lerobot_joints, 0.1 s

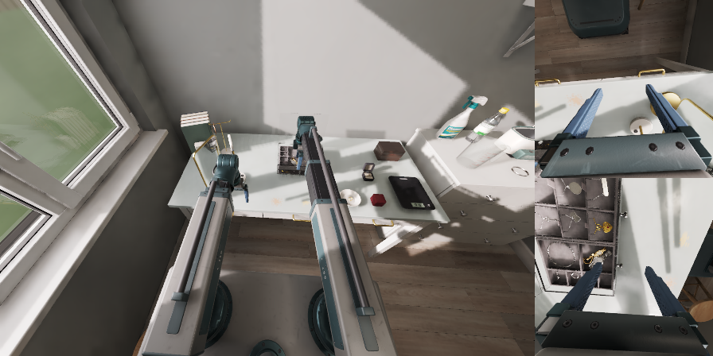R joints -4 136 140 0 -90 -86, 726 -119 137, 0 0 -100, -100 0 0, 80. L joints 0 2 12 0 -90 0, 465 170 137, 0 0 -100, 0 100 0, 80. Torso joints 647. Camera 38 5 832, 63 4 -78, 6 -100 0
{"right_j1.pos": -4.3, "right_j2.pos": 136.2, "right_j3.pos": 139.9, "right_j4.pos": -0.1, "right_j5.pos": -89.8, "right_j6.pos": -85.6, "right_grip.pos": 100, "left_j1.pos": 0.0, "left_j2.pos": 2.3, "left_j3.pos": 11.8, "left_j4.pos": 0.0, "left_j5.pos": -90.1, "left_j6.pos": 0.0, "left_grip.pos": 100, "t1.pos": 646.6}

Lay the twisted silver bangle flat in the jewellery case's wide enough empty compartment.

{"done": true}
